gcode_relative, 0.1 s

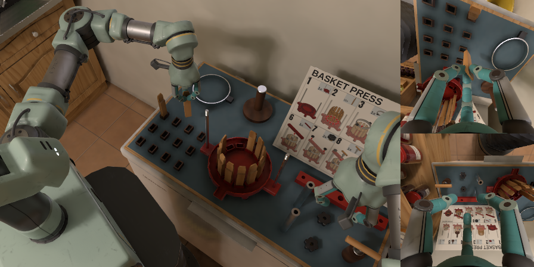R 488 -285 363, 0 0 -100, 23 97 0, 44, tips 0 -30 146, 26 15 146, -26 15 147. L 487 247 190, 0 0 -100, 44 90 0, 5, tips 0 13 147, 7 -5 147, -8 -5 148. Base. Camera 141 -289 990, 31 42 -85, 78 -63 -3

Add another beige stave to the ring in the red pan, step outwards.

T2 G91 G1 X8.3 Y-12.3 Z4.0 A-0.2 B0.2 C-11.3 S0.0
